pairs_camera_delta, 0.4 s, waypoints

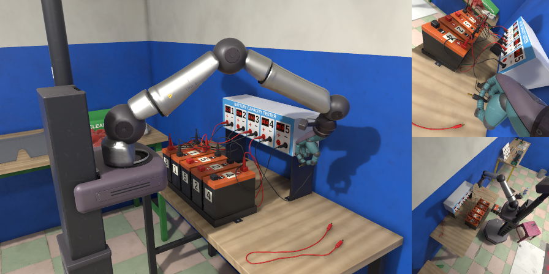R 341 97 1128, 9 97 23, -42 -17 89, 0, tips 17 36 105, 19 56 108, 7 45 62, -10 42 56, -22 42 51. Base. Camera 1502, -2 -95 -32

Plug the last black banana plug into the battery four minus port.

position x=-80 y=-148 z=+23 rotation rx=+9.1 ry=-15.9 rz=-26.0 thumb thumb_x=+4 thumb_y=+22 thumb_z=-15 index index_x=+5 index_y=-21 index_z=-17 middle middle_x=+0 middle_y=+0 middle_z=+0 ring ring_x=+0 ring_y=+0 ring_z=+0 little little_x=+1 little_y=-1 little_z=+1 | base forward=+0 left=+0 turn_left=+0.0
